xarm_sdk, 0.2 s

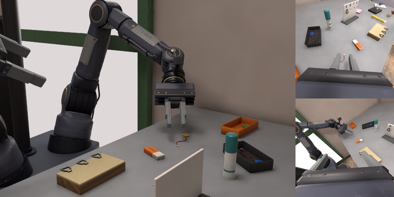R 384 -275 233, 23 85 -47, 83 -42 -35, 110. L 553 44 53, 42 -67 -61, -85 -53 0, 26. Camera 936 -723 340, -51 82 -25, 85 53 1
right.set_servo_cartesian([383.9, -275.2, 233.4, -143.3, -53.7, 32.2])
right.set_gripper_position(850)
left.set_servo_cartesian([553.3, 44.5, 53.2, -179.8, -52.1, -58.2])
left.set_gripper_position(201)

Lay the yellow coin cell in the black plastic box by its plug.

right.set_servo_cartesian([383.9, -275.4, 233.4, -143.4, -53.7, 32.3])
left.set_servo_cartesian([554.8, 41.0, 49.4, -179.8, -52.1, -58.1])
